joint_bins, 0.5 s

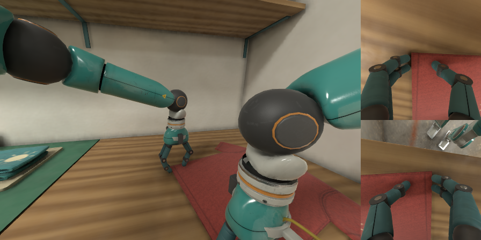R joints 96 35 -102 109 83 -62 -36, 352 -34 17, 0 -1 -100, -66 75 0, 43, tips 0 -31 145, 12 29 147, -12 29 147. L joints 84 38 -86 64 -89 72 -6, 565 159 18, 0 1 -100, 66 -75 0, 44, tips 0 31 145, 12 -30 147, -12 -30 147. Torso joints 481. Base. Head 18 14. Camera 197 28 286, 92 29 -24, 30 -95 0

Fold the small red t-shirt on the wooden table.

128 129 128 129 127 129 127 71 128 131 127 128 124 128 128 124 128 128 128 128 127 128 128 128 71 128 124 127 128 132 128 128 132 128 128 128 128 128 128 128
